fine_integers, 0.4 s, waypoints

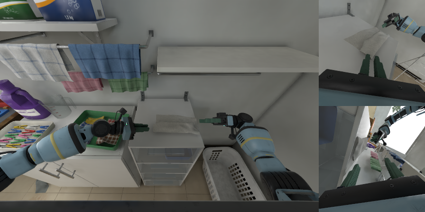R 522 -246 942, 1 100 1, -60 0 80, 70. L 482 70 933, 30 -86 -42, -92 -37 12, 13. Base. Head 0 43. Camera 151 0 1398, 73 0 -68, 0 -100 0
52232,-24634,94231,-6127,18429,18496,6973,48247,7015,93338,18618,-11485,10850,1270,0,0,0,5,7489

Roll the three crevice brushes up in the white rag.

52223,-21593,94135,-9421,15146,15441,6973,48246,7020,93336,18619,-11484,10850,1270,-5,11,0,-15,7485
